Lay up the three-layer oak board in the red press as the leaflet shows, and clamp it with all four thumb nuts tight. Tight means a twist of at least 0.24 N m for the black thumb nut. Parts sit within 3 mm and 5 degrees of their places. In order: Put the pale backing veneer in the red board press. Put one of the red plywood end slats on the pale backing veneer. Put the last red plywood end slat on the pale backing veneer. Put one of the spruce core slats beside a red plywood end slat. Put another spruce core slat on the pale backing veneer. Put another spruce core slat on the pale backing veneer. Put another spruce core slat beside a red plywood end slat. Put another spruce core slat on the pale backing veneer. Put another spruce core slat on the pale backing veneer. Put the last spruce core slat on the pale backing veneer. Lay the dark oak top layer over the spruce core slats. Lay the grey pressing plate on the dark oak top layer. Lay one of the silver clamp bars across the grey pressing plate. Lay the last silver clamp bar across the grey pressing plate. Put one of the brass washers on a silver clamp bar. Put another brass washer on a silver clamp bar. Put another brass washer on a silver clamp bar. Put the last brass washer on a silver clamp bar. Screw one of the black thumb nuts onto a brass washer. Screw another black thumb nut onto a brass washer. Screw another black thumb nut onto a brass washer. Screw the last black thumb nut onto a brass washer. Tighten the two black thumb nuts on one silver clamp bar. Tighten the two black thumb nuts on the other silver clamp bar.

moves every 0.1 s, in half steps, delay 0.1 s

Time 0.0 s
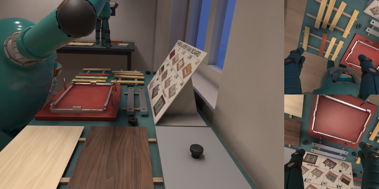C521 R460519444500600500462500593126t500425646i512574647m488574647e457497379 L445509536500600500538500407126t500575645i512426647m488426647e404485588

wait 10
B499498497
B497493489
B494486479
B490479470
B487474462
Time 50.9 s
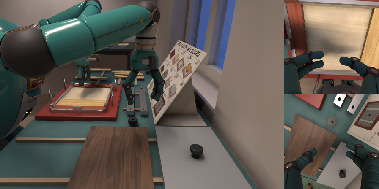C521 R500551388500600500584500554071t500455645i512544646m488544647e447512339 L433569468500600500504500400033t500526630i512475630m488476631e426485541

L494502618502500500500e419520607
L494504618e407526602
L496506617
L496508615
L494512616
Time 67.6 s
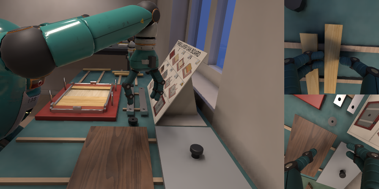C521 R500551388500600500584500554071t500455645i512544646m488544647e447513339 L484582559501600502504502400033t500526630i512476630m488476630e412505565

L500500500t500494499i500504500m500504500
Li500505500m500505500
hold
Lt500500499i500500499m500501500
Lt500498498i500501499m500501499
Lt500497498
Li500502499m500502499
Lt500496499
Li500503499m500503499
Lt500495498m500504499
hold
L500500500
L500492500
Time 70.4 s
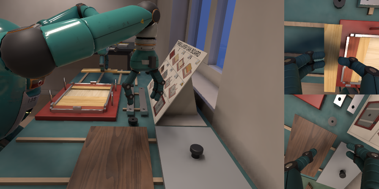C521 R500551388500600500584500554071t500455645i512544646m488544647e447513339 L446564496502600503504502400027t500522629i512478630m488478630e411488559

L478530378e584486413
L489538384e582498405
L498534406e564506419
L500526434e542508440
L501516467e522506469
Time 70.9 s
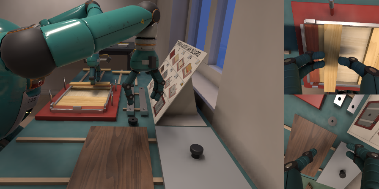C521 R500551388500600500584500554071t500455645i512544646m488544647e447513339 L443573467501600503504502400027t500522629i512478630m488478630e430487536

L500506490
hold
hold
L502512502499500504500
L504526501499500506500
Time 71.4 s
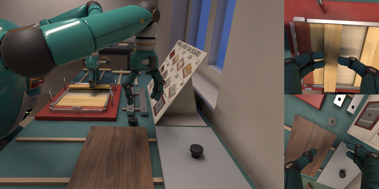C521 R500551388500600500584500554071t500455645i512544646m488544647e447512339 L444575467499600502504502400027t500522629i512478630m488478630e432488535

L503524505
L500512510
L498504509
L499502504
hold
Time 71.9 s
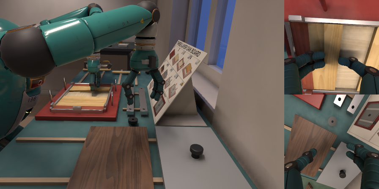C521 R500551388500600500584500554071t500455645i512544646m488544647e447512339 L444577468499600502504502400027t500522629i512478630m488479630e432491536

hold
L500500502t500497499i500502500m500502499
L500498502t500499500i500499500m500500501
Lt500502500i500498500m500498500
L500494502t500503500i500497500m500497500
L502470508i500498500
L506450519
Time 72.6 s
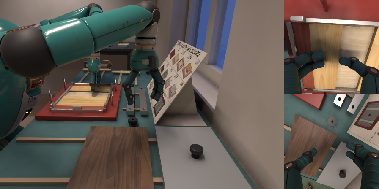C521 R500551388500600500584500554071t500455645i512544646m488544647e447512339 L444574469499600502504502400032t500525630i512476630m488476631e431489537

L521464559e460490553
L536490601e447508579
L542504620i500500501e440520584
L542508622e439520576
L542508620502500498500
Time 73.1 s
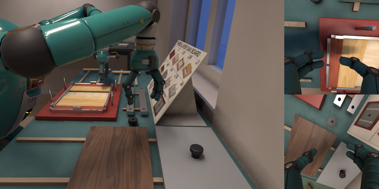C521 R500551388500600500584500554071t500455645i512544646m488544647e447513339 L454571498499600501504501400033t500526630i512476631m488476631e417491556

L542506620
L540506622
L542506622
L542508620e465512526
L542508620502500498500e473508518
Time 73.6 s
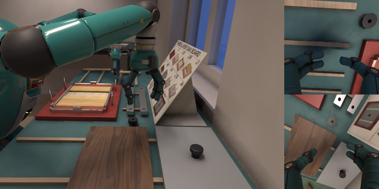C521 R500551388500600500584500554071t500455645i512544646m488544647e447512339 L465573532499600501504501400033t500526630i512476631m488476631e404497568

L542504620
L542506620
L542508620500500498500
L541508614
L532504593502500498500
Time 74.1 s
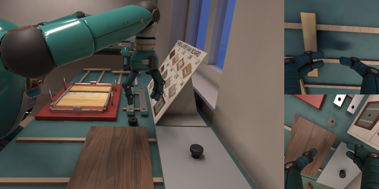C521 R500551388500600500584500554071t500455645i512544646m488544647e447512339 L477575564500600501505501400033t500526630i512476631m488476631e403502570

L524502566
L513502534
hold
L500500500
hold
